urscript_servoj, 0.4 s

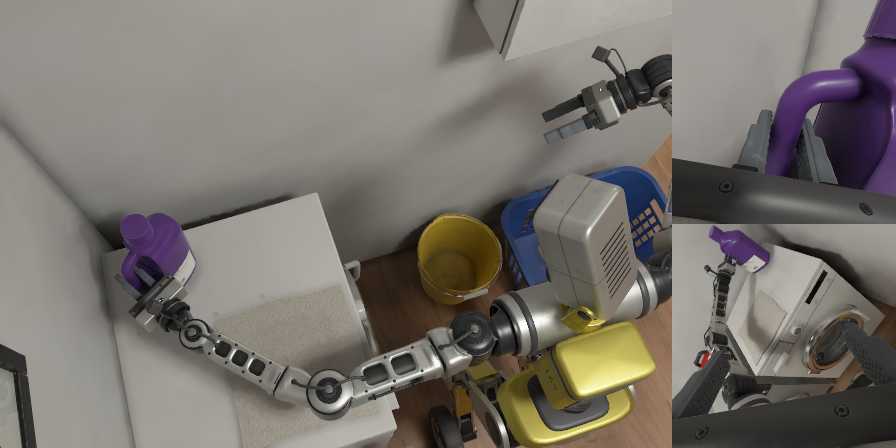R joints 103 36 -43 98 -60 81 43, 359 -34 379, 10 84 -53, 66 -45 -60, 110. L joints 85 98 -87 53 5 12 -95, 398 850 185, 84 53 -1, 53 -84 -4, 24. Torso joints 289. Camera -172 550 1475, 39 -11 -92, -30 -95 -2
servoj([1.7992, 0.6265, -0.7590, 1.7191, -1.0448, 1.4194, 0.7426]) # right
rq_move(0) # right
servoj([1.4813, 1.7020, -1.5192, 0.9206, 0.0860, 0.2173, -1.6656]) # left
rq_move(200) # left
set_torso([0.289])

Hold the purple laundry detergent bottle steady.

servoj([1.8355, 0.6190, -0.7937, 1.7219, -1.0578, 1.4322, 0.8354]) # right
servoj([1.4515, 1.7749, -1.4765, 1.0452, 0.0770, 0.2616, -1.6107]) # left
rq_move(255) # left
